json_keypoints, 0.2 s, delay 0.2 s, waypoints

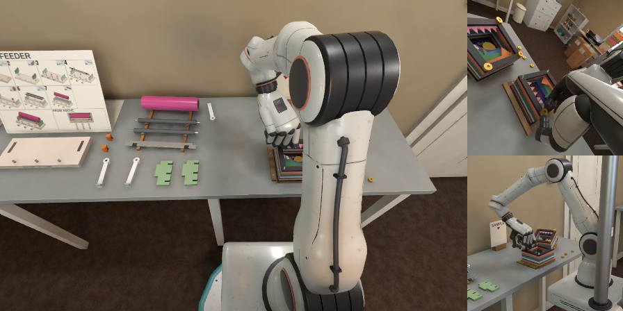R 515 -1 860, 1 1 -100, -84 -54 -2, 7, tips 24 46 154, 25 87 156, 9 61 98, -14 58 86, -30 56 78. Base. Head 0 54. Camera 15 157 1473, 58 0 -81, 0 -100 0
{"arm": {"points": [514.0, -2.7, 979.7, 526.3, 6.0, 859.9, 504.0, -8.3, 859.5], "thumb": [23.7, 46.2, 154.1], "index": [25.1, 86.9, 156.1], "middle": [8.9, 61.2, 98.4], "ring": [-13.8, 58.1, 85.6], "little": [-30.2, 56.1, 77.9]}, "base": [0.0, 0.0, 0.000], "head": [-0.001, 0.949]}

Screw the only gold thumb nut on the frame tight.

{"arm": {"points": [511.1, -2.9, 981.7, 512.1, 10.4, 861.7, 510.3, -16.7, 861.8], "thumb": [23.9, 46.8, 154.1], "index": [25.5, 86.2, 156.0], "middle": [8.9, 61.4, 103.2], "ring": [-13.8, 56.8, 93.2], "little": [-30.2, 55.8, 83.1]}, "base": [-0.1, 0.5, 0.000]}
